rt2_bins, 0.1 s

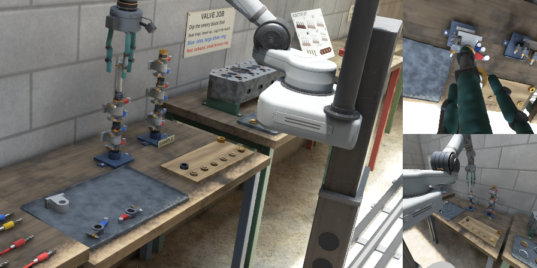R 661 -10 327, 6 -4 -100, 72 -69 7, 60. Base. Camera -172 1478 812, 31 -87 -37, -92 -38 12

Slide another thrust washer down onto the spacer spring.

0 129 127 132 134 135 131 135 128 128 128
